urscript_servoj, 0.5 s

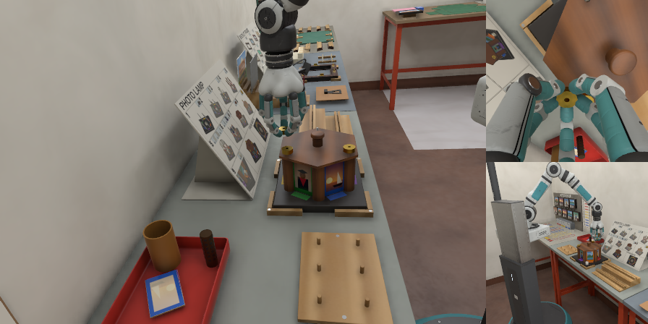R joints 44 31 107 1 41 -117, 434 -353 167, 0 0 -100, 29 96 1, 20, tips 0 -18 146, 17 -6 146, 10 14 146, -11 15 147, -17 -6 146. Torso joints 749. Base. Camera 608 387 502, -8 -87 -48, -98 15 -12
servoj([0.7598, 0.5465, 1.8746, 0.0088, 0.7202, -2.0397])
rq_move(223)
set_thumb([0.000, -0.018, 0.146])
set_index([0.017, -0.006, 0.146])
set_middle([0.010, 0.014, 0.146])
set_ring([-0.011, 0.015, 0.147])
set_little([-0.017, -0.006, 0.146])
set_torso([0.749])
set_base([0.000, 0.000, 0.0000])

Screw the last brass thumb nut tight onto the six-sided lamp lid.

servoj([0.9500, 0.4580, 1.9641, -0.0010, 0.7241, -2.8410])
rq_move(246)
set_thumb([0.000, -0.006, 0.139])
set_index([0.000, 0.002, 0.136])
set_middle([0.000, -0.001, 0.136])
set_ring([0.002, -0.002, 0.136])
set_little([0.001, -0.001, 0.136])
